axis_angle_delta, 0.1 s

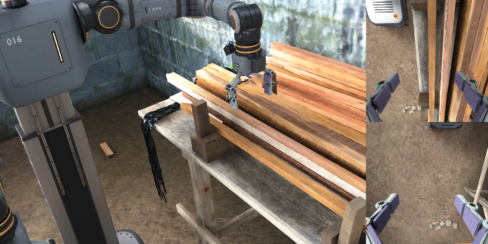R 641 -216 265, 0 0 -100, 0 100 0, 106. L 423 458 287, 0 0 -100, 0 100 0, 106. Camera 1232 -156 836, -78 38 -50, 51 85 -14

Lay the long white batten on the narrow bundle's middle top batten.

stay
